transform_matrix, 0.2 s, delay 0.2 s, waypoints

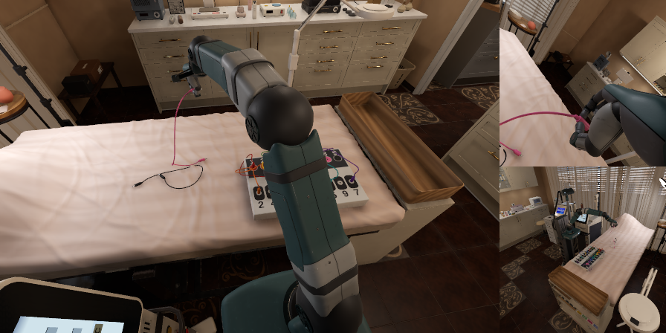R 755 198 385, 17 4 -98, 95 25 18, 4, tips 18 31 106, 19 54 107, 7 45 63. Base. Head -12 49. Camera 16 157 798, 64 -14 -75, -21 -98 0
matrix: -0.254 0.951 0.174 0.755 0.967 0.250 0.044 0.198 -0.001 0.180 -0.984 0.385; gripper: 0.004; thumb: 0.018 0.031 0.106; index: 0.019 0.054 0.107; middle: 0.007 0.045 0.063
base: 0.000 0.000 0.000
head: -0.214 0.854

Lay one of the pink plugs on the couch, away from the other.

matrix: -0.237 0.875 0.422 0.778 0.971 0.215 0.100 0.193 -0.003 0.434 -0.901 0.471; gripper: 0.000; thumb: 0.018 0.033 0.105; index: 0.019 0.050 0.104
head: -0.213 0.843
